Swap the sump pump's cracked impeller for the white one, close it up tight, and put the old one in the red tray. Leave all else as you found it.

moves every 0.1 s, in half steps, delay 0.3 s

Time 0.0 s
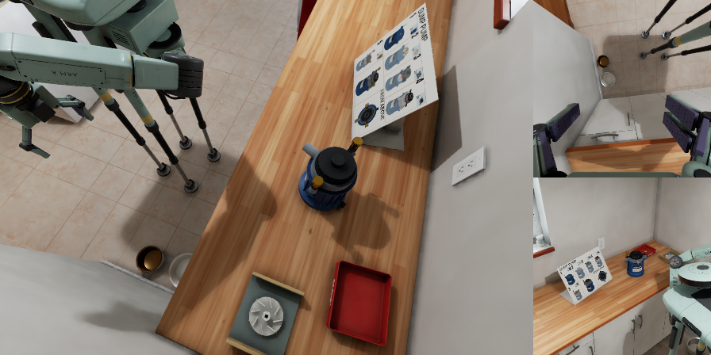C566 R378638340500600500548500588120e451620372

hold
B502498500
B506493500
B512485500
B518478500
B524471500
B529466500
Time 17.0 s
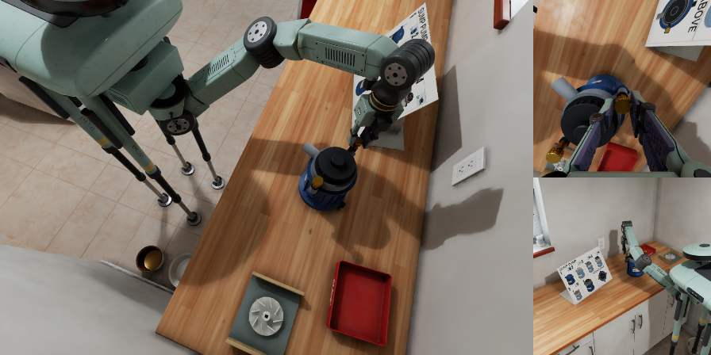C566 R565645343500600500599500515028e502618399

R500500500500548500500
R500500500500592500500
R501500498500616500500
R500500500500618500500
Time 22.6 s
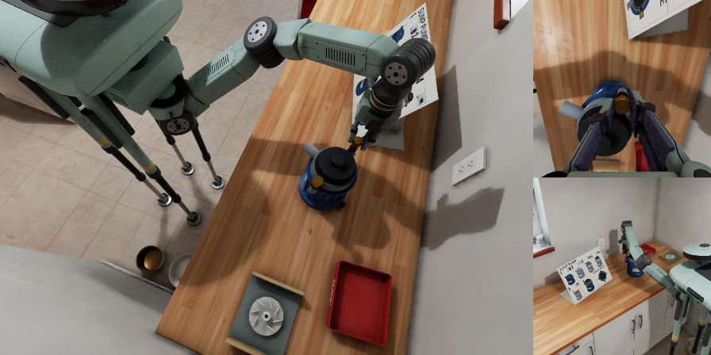C566 R565645344500600500598500478025e502618399

hold
hold
R500500500500500500510
R498500499500500500507
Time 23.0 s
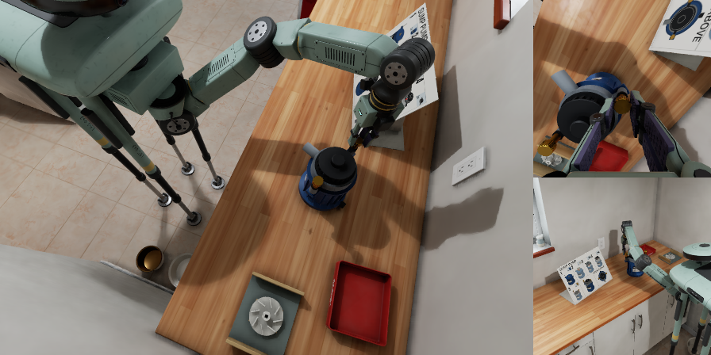C566 R565645344500600500598500521025e502618399

hold
hold
R502500501500508500500
R502500501500548500500
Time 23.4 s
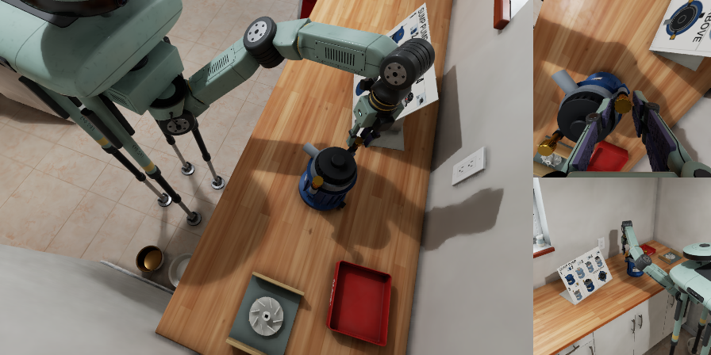C566 R565645343500600500598500521033e502618399

R500500500500592500500
R501500498500616500500
R500500500500620500500
R500500500500620500500
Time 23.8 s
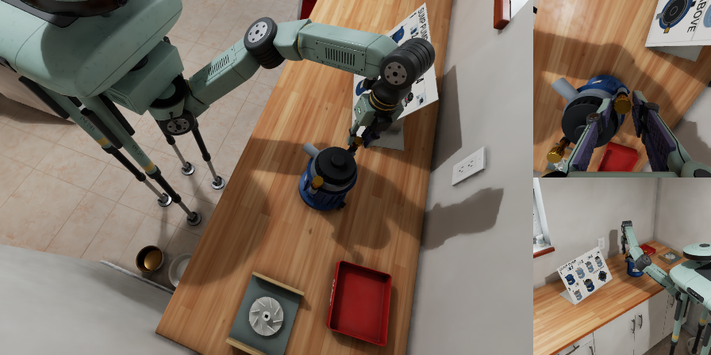C566 R565645344500600500600500498032e503619399

R500500500500618500500
R500500500500620500500
R500500500500620500500
R500500500500620500500
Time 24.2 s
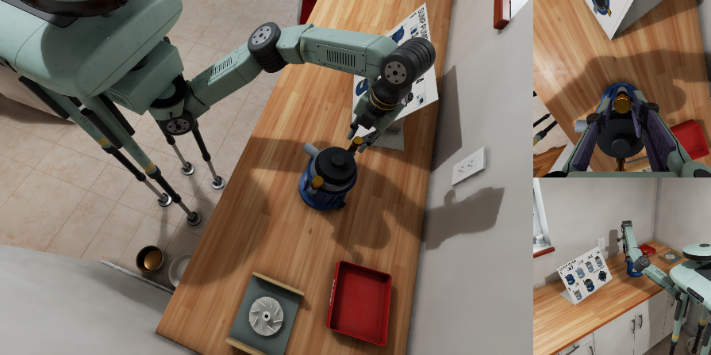C566 R565645344500600499564500423032e505622399

R500502500501622498500e503502499
R499500497501620498500e498494499
R498500499500618500500
R500500500500618500500e501498498
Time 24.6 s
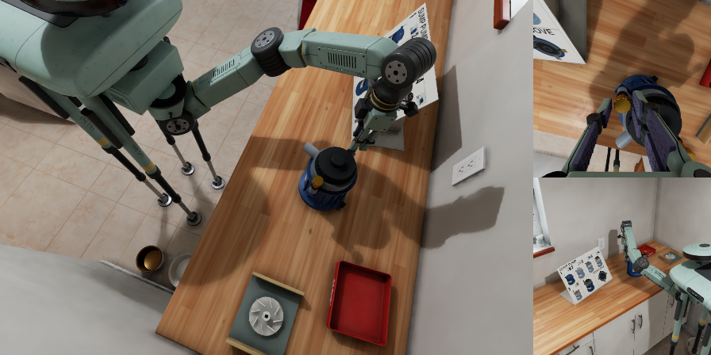C566 R565645344499600500482499402032e507625399

R502500501500618500500
R500498500500620500500e498496499
R500500500500620500500
R500500500500618500500e497498501
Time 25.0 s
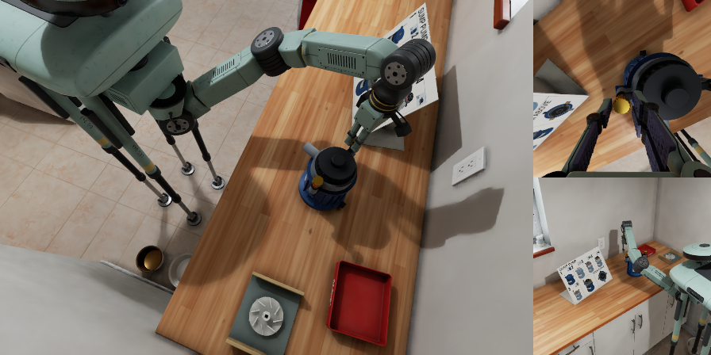C566 R565645344500600500414500450032e507625399

R500500500500620500500
R500500500500620500500e498498499
R500500500500618500500
R500500500500620500500e499498502
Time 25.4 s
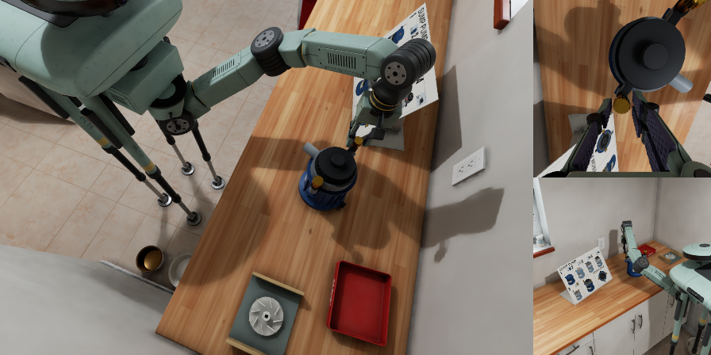C566 R565645344500600500406500534032e507625399

R500500500500618500500
R500500500501620498500e499498502
R500500500500610500488
R500500500500570500500
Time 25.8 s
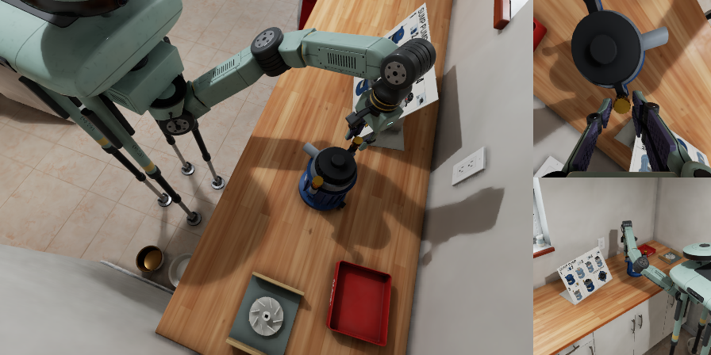C566 R565645344500600500465500594032e507625399

R500500500500530500500
hold
hold
hold
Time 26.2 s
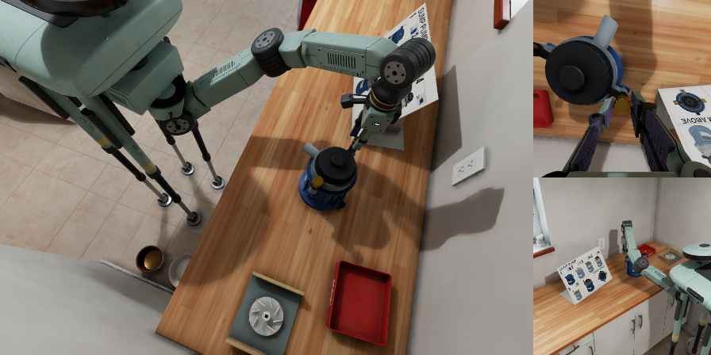C566 R565645344500600500527500596026e507626399

R500500500500492500500e496492500
R500500500500452500500
R500500500500408500500
R500500500500384500500
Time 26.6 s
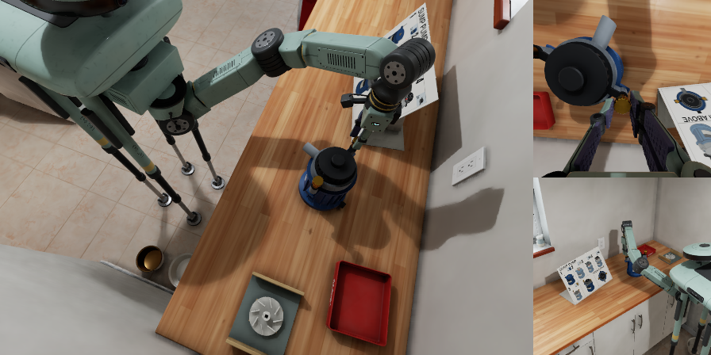C566 R565645344500600500528500596025e507626399

R500500500500380500500
R500500500500378500500
R500500500500378500500
R499500502500382500500
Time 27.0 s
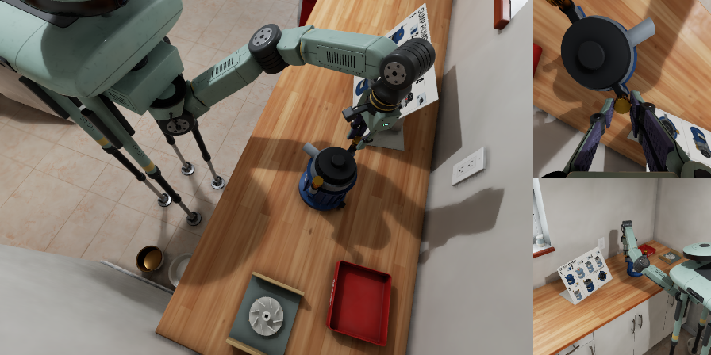C566 R565645343500600500464500593025e505623399

R499500502500380500500
R499500502500380500500
R499500502500380500500e496492500
R499500502500380500500e500500500
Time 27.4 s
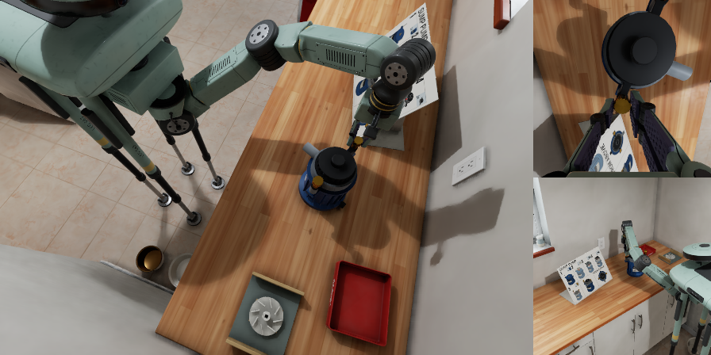C566 R565645343500600500405500533025e504620399

R497500501500380500500
R497500501500378500500e501500503
R497500501500382500500
R497500501499382502500e502502501
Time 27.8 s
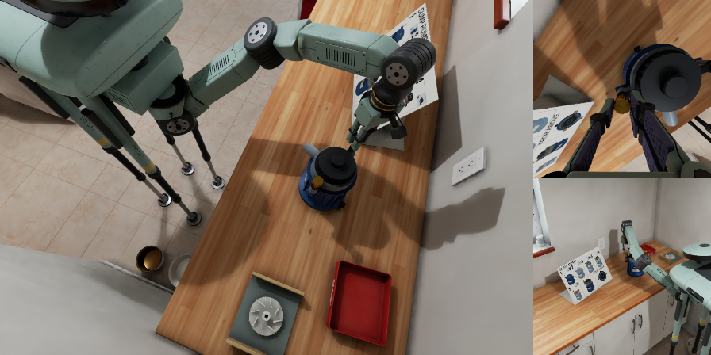C566 R565645343500600500414500449025e503618398

R497500501500380500500e502504501
R498500499500380500500e502504501
R498500499499380502500e502502501
R498500499499382502500e500500500
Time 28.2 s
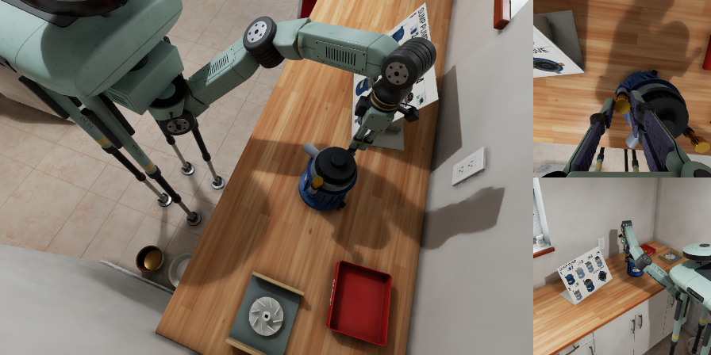C566 R565645344500600500484500401025e502618399

R498500499500380500500e499500502
R498500499500382500500e499502502
R498500499500380500500e501502503
R498500499500382500500e499500502
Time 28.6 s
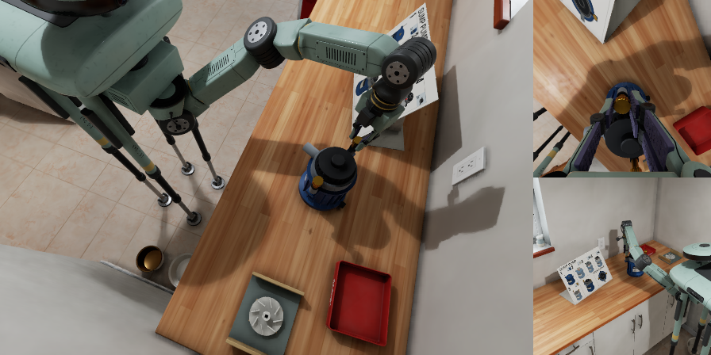C566 R565645344500600500564500424025e503618399

R498500499500386500510e499500502
R498500499500428500508
R500500500500472500500
hold
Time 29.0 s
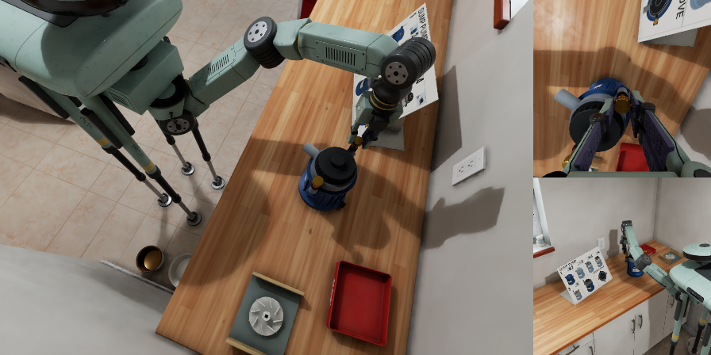C566 R565645344500600500600500499025e502618399

hold
hold
R500500500500550500500
R500500500500598500500
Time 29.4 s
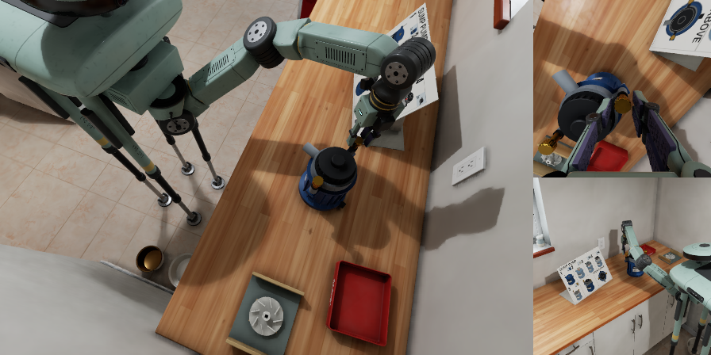C566 R565645344500600500598500521033e502618399

R501500498500620500500
R500500500500618500500
R498500499500620500500
R498500499500618500500
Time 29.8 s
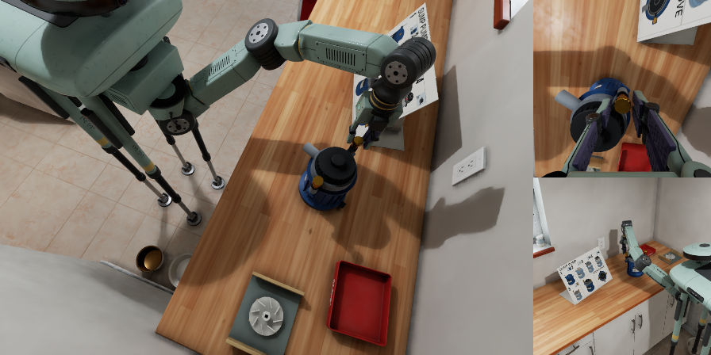C566 R565645344500600500597500477033e503619399

R500500500500618500500
R500500500500620500500
R500500500500620500500
R500502500500620500500e501502498
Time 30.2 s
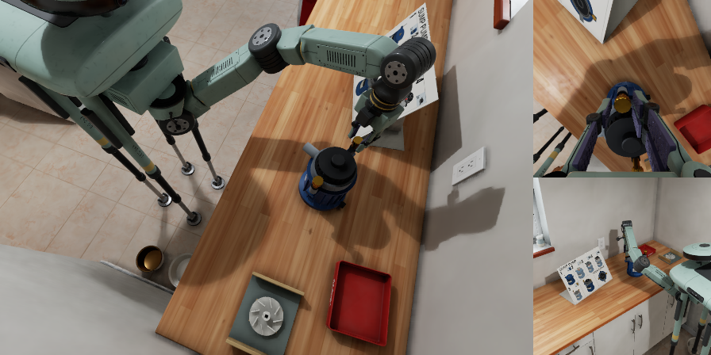C566 R565645344500600500546500411033e505623399

R501500498500620500500
R500498500500620500500e498496499
R500500500500620500500
R500500500500622500500e497496501
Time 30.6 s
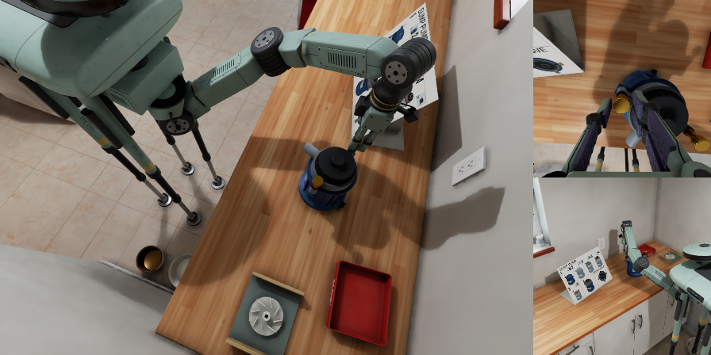C566 R565645344499600500462500408033e507625399

R500502500500618500500
R500500500500618500500e497496501
R500500500500622500500
R500498500500620500500e497498501
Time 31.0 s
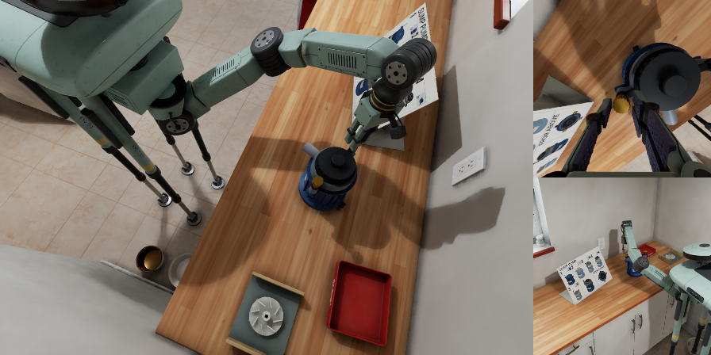C566 R565645343499600500405500469033e507625399

R500500500500620500500
R500500500500620500500e499498502
R500500500500620500500
R500500500500620500500e496498502
